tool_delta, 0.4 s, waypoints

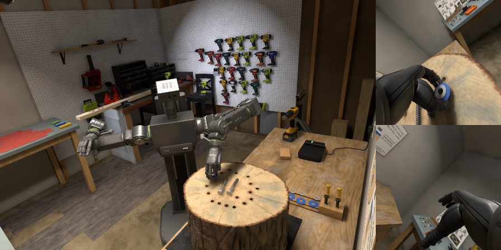R -499 467 896, 5 77 -64, 5 -64 -76, 81, tips 13 -10 103, 18 89 104, 3 90 105, -11 90 102, -24 88 86. L 33 579 819, 0 100 0, 40 0 92, 37, tips 12 -13 104, 20 -63 106, 5 -63 105, -8 -36 48, -18 -35 44. Base. Camera 1566, -5 38 92, 99 12 0

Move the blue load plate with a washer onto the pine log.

R500500500t500500500 L500503516500500500485t501492499i499505499m500503499r500500500l500500500 B500500500
